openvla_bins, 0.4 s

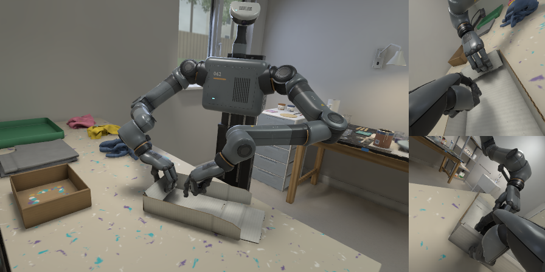R -143 177 865, 6 97 25, 94 3 -35, 25, tips 17 28 123, 25 68 124, 6 70 125, -15 69 121. L -13 196 776, -9 95 30, 100 9 2, 0, tips 35 -77 95, 28 -94 125, 6 -40 65, -13 -38 60. Base. Camera 482, 7 -95 -31

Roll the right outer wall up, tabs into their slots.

128 128 128 128 128 128 25 128 131 127 128 125 127 128 126 127 128 127 127 65 107 110 127 155 129 0 128 128 128 128 121 126 128 128 128 128 128 128 128 128 128
